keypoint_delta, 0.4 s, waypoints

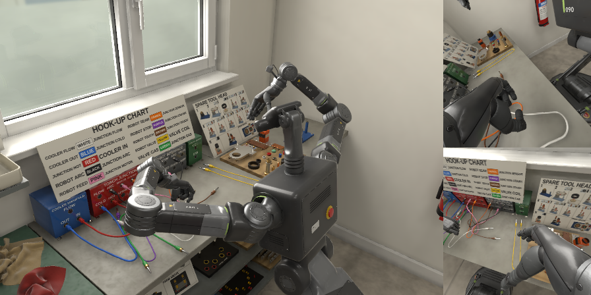R 178 643 1503, -15 79 -60, -70 34 62, 96, tips 15 -12 123, 21 106 124, 4 106 125, -13 107 122, -28 104 102. L -123 886 1181, 17 97 -15, -65 0 -76, 13, tips 17 -27 107, 17 -66 108, 6 -44 75, -10 -40 66, -21 -39 60. Base. Camera 974, 1 47 88, 100 -2 0

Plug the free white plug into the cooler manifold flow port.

R500500501t500500500 L502521501497499502494500493t500498499i500503499m500500499r500499500l500499499 B500500500
